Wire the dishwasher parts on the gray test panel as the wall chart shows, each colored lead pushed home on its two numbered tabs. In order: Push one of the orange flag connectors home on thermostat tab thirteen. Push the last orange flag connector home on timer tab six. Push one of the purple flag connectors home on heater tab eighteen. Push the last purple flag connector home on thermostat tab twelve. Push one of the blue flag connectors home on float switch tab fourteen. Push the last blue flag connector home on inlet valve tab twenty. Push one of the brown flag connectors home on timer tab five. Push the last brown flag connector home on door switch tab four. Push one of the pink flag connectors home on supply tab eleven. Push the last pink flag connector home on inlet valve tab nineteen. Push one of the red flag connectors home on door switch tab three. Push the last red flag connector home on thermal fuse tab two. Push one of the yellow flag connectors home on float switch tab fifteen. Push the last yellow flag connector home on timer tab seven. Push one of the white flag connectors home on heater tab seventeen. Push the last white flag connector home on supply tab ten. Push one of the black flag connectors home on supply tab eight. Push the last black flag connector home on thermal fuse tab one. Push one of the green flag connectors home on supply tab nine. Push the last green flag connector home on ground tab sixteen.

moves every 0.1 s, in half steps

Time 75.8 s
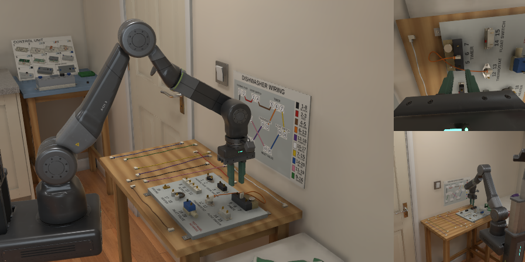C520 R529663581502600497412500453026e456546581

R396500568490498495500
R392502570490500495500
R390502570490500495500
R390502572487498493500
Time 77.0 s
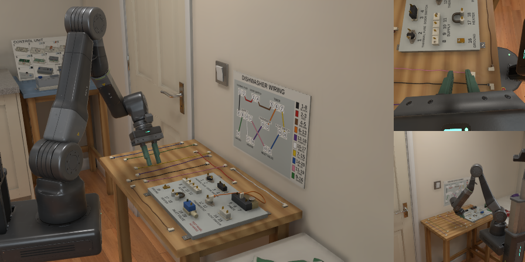C520 R456667631530583453415501447026e412539615

R402518573468500481500
R417524558473500484500
R435530540477500488500
R469534517
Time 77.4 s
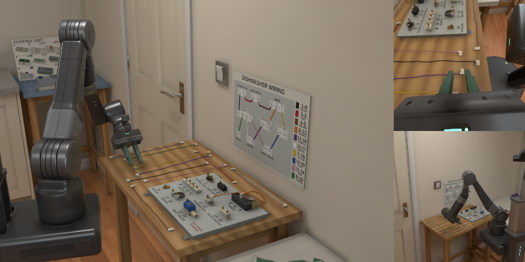C520 R440672642540569439416500446026e400551635

R496532498496502498500
R505520490
hold
hold
hold
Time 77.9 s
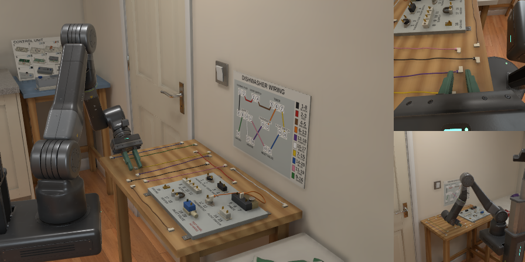C520 R440676641539568438415500447026e400554639

hold
hold
R504500496
hold
hold
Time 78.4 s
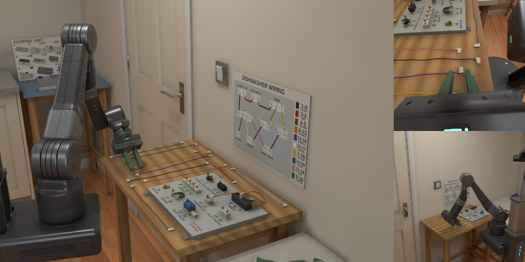C520 R441676641539568438415500447026e400554639

hold
R503506492
R507512487500498502500
R507514485
R505510488
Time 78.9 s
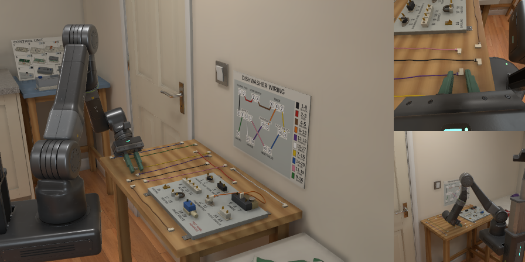C520 R442677639539568438416499446026e401555640

R505506492
R503504494
R502502496
hold
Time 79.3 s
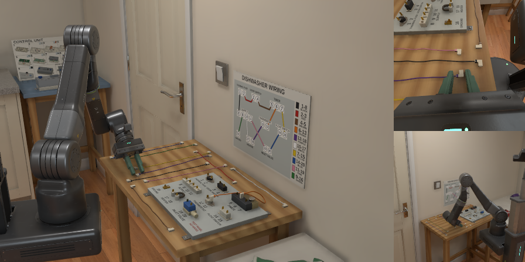C520 R443679638539568438416499446026e402556640

R500500498500500500474
hold
hold
hold
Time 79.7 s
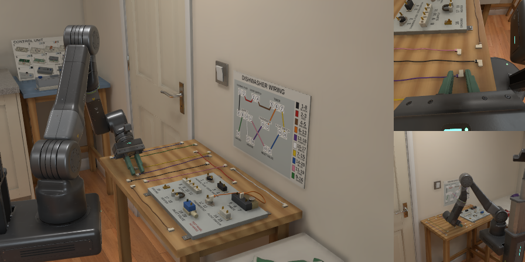C520 R443679638539568438416499446026e402556640

hold
hold
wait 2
R504476502
R510450505502500500500
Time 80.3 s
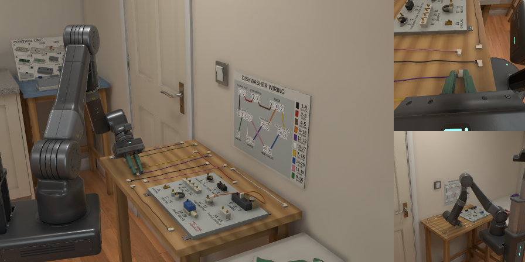C520 R443679638539568438416499446017e402555639

R521426510510502505500
R532410517521502512500
R542396524534504521500
R551386530544504526500
